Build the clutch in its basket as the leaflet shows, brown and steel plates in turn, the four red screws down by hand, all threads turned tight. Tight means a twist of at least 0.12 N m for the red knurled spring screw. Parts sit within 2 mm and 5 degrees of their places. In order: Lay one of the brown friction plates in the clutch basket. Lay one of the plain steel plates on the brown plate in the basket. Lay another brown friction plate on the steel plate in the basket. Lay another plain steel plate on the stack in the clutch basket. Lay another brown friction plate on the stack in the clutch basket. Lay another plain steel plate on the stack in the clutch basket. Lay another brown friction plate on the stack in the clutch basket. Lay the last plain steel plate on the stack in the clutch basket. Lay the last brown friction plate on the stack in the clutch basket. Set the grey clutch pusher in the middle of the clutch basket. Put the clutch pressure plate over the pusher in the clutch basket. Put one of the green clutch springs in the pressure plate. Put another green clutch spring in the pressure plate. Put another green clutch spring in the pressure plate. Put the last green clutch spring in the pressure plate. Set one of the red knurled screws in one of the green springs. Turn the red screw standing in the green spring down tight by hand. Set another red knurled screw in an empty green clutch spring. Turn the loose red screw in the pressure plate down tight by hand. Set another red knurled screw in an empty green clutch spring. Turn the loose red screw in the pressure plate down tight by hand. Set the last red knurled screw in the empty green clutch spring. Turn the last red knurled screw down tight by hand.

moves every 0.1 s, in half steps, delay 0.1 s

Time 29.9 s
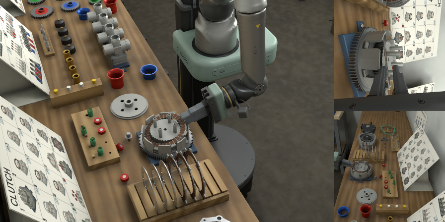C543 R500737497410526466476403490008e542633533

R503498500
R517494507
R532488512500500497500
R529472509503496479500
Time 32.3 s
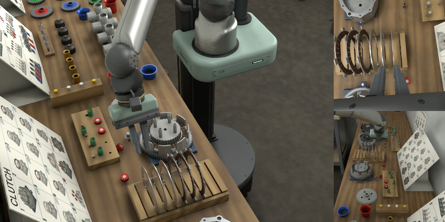C543 R475719447515592465407501464014e496631546

R499514487
R500504497
hold
hold
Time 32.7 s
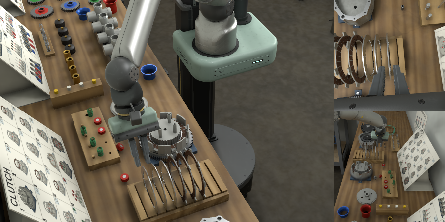C543 R475722445514592464407500464014e495633544

R502510496
R503522492
R503526489
R505522490
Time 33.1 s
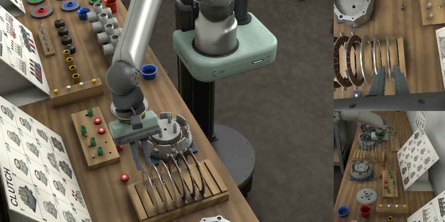C543 R475725443514592464407500464014e495635542

R503514495
R501504499500502500486
hold
hold
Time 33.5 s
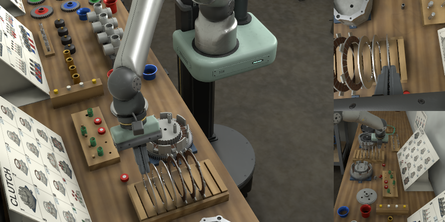C543 R476727442514592464406500465001e495635541

hold
R500496500
R500480500
R498458504
R492438521
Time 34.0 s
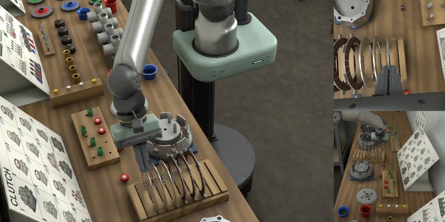C543 R476722443514592464406500465002e496634543

R485426543
R478424568500500503500
R477432585499500508500
R497452591497504527500
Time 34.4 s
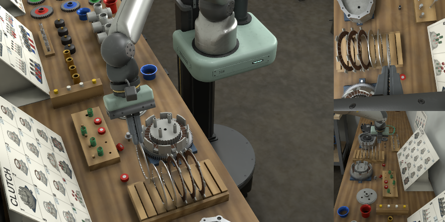C543 R471706457511593464406497465002e500623556

R523474589496508547500
R538494570494510551500
R537508550494510548500
R536514540496510547500
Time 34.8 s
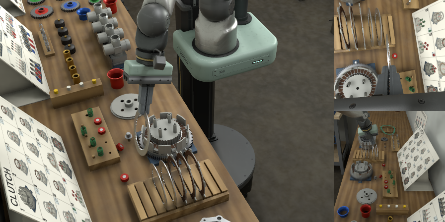C543 R479705474471587461413459474002e520612572

R538512536495508542500
R535514533496506538500
R533518535496508538500
R536520538494510545500e542500490
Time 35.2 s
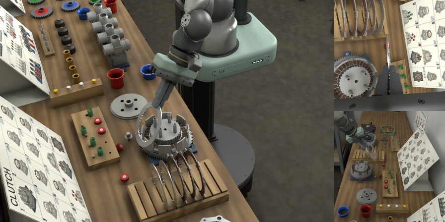C543 R486708481447575460426436479002e530610576

R540522542494510553500
R543526545492510558500
R540530548492512560500
R536536543491510556500
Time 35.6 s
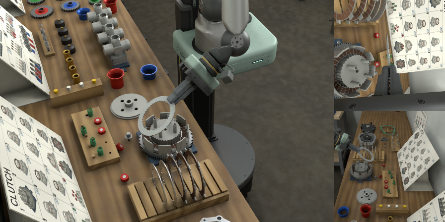C543 R496714492415538463463408489002e541614564

R531544534493508546500
R517544525497506530500
R506540510498504513500
R501526504500502503500
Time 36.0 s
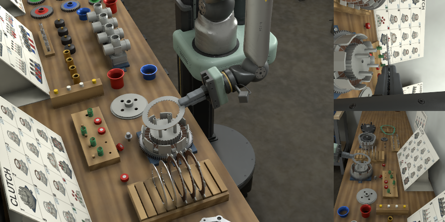C543 R499723497409521465481402493002e553625546

R500512500
R500502500
hold
hold
R500508500
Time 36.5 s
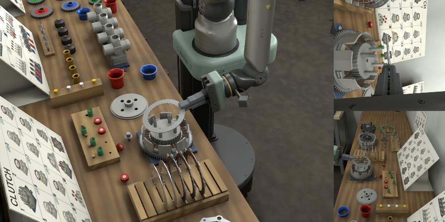C543 R499724497408521466480402492002e553626545

R500524500
R500534500
R500534500
R500530500
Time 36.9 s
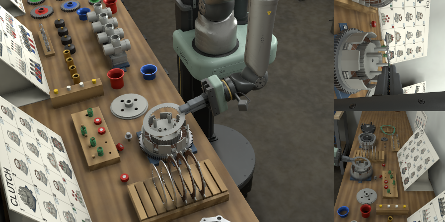C543 R499730497408521466480402492002e556631540

R500528500
R500524500
R500520500500500500510
R500514500500500500508
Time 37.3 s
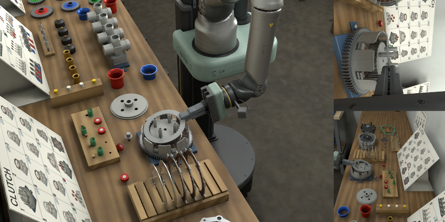C543 R499736497408521466481402492002e558635535

hold
hold
hold
R508498503
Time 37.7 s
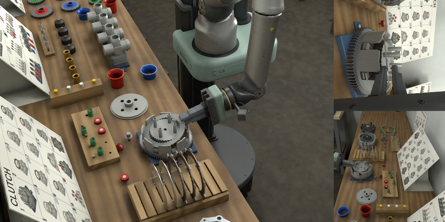C543 R499737497408521466480402492009e558636535

R521496508
R525494510
R522494510
R514496506
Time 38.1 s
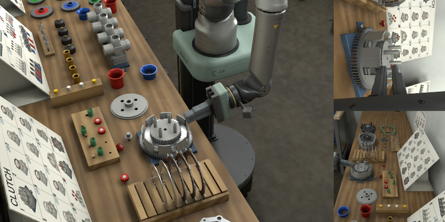C543 R504736498408521465481402492009e560635537

R507498502
hold
hold
R500498500
R501486499501498489500
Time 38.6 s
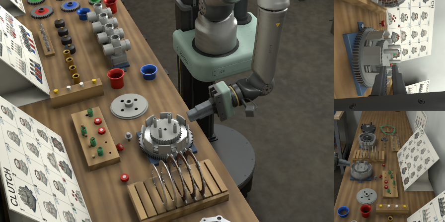C543 R505735499408521466480402492009e560634537

R503470495503494473500
R503452495505492461500
R505442490506492449505
R503440482508490440500
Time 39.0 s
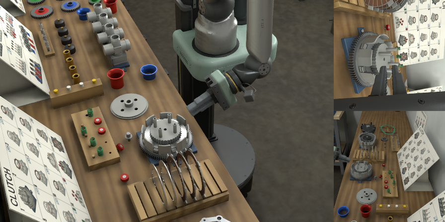C543 R505726497420547462454412488011e546617558

R501444467508488437500
R497456457508488442500
R494470451507488451500
R493476450506490455500
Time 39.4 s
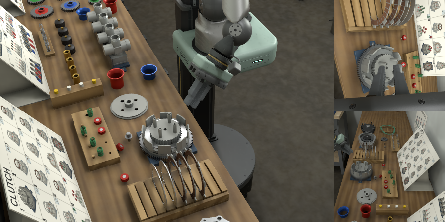C543 R505716489452578460422441478014e534609579

R492478451505492458500e473502497
R490482453505492461500e465504485
R491484454505492461500e463506477
R495488446504490456500
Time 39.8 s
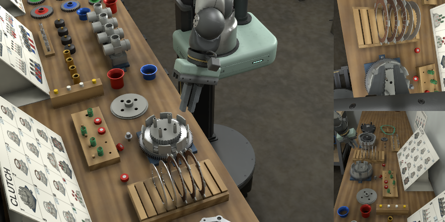C543 R503711478480590462409468472014e527610576

R497498430504490453500
R502514424504492459500
R511534428503494473500
R512538444501496486500
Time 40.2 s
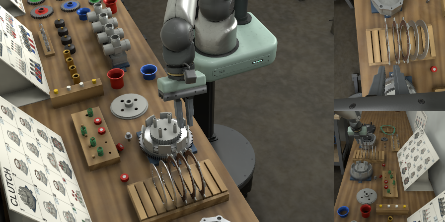C543 R503715460510593464406497465014e515616561

R508530461501498492500
R505518479
R503508492
hold
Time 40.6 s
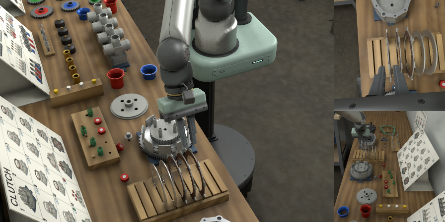C543 R504718456513593464406500465014e512620554

hold
hold
R502512496
R502526490
R503530489
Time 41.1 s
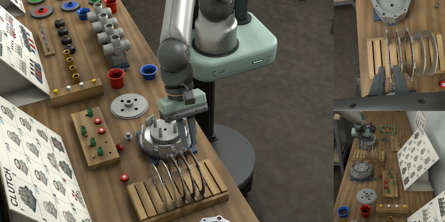C543 R504720456513593464406500465014e512621553

R505524490499500499500
R503514495
R500506497500500500486
hold
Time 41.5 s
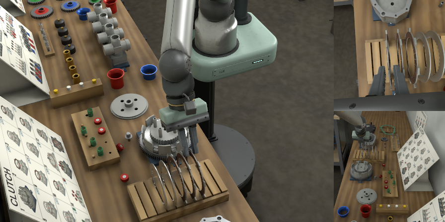C543 R505725454514592464406500465014e511623550

R500500500
hold
R501496501
R501480501
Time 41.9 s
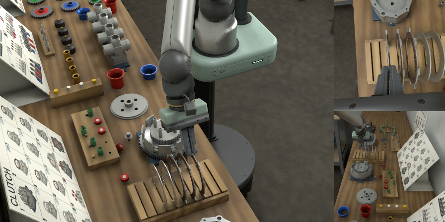C543 R505724454513592464406500465002e511622551

R498462504
R492440518
R484426539
R476426564
